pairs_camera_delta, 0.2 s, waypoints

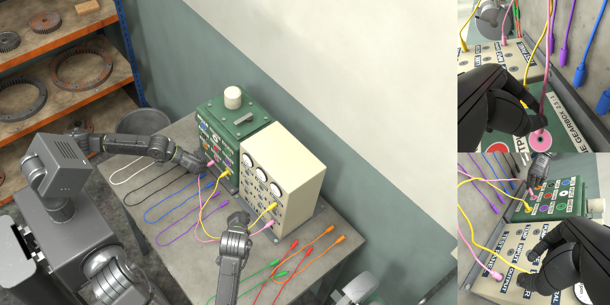R 52 232 1356, 50 30 81, -42 -73 54, 9, tips 13 24 105, 13 55 105, 6 37 62, -8 34 55, -18 34 49. L -89 52 1669, 63 0 77, -59 -65 48, 0, tips 12 -31 105, 14 -46 106, 5 -38 54, -8 -36 48, -18 -35 44. Base. Camera 1464, -1 -59 -81

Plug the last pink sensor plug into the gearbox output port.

R: position x=+0 y=+0 z=+0 grip=+1 thumb thumb_x=+0 thumb_y=+0 thumb_z=+0 index index_x=+0 index_y=+0 index_z=+0 middle middle_x=+0 middle_y=+0 middle_z=-1 ring ring_x=+0 ring_y=+0 ring_z=+0 little little_x=+0 little_y=+0 little_z=-1 | L: position x=+0 y=-5 z=+4 rotation rx=+0.1 ry=+0.1 rz=+0.0 thumb thumb_x=+1 thumb_y=-10 thumb_z=-3 index index_x=+1 index_y=+11 index_z=-4 middle middle_x=+0 middle_y=+0 middle_z=+0 ring ring_x=+0 ring_y=+0 ring_z=+0 little little_x=+0 little_y=+0 little_z=+0 | base forward=+0 left=+0 turn_left=+0.0
